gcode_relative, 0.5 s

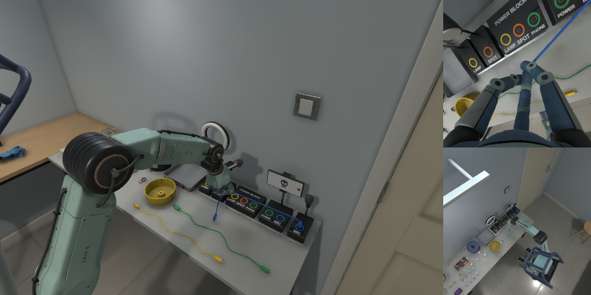R 551 -31 157, 35 0 -94, -83 -47 -31, 18, tips 0 9 141, 21 3 153, 18 10 140. Base. Camera -34 -437 818, 68 49 -54, 58 -82 -1

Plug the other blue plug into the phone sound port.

G91 G1 X1.4 Y-4.3 Z-1.2 A0.0 B0.0 C0.0 S17.3
